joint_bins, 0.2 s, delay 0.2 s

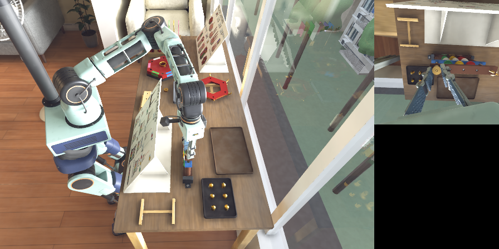R joints -12 71 -94 110 70 88 87, 354 -311 205, -1 0 -100, 7 100 0, 25. Torso joints 375. Base. Camera 140 -758 921, 27 60 -75, 92 -39 2

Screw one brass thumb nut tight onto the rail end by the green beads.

128 128 128 128 128 128 128 73 128 128 128 128
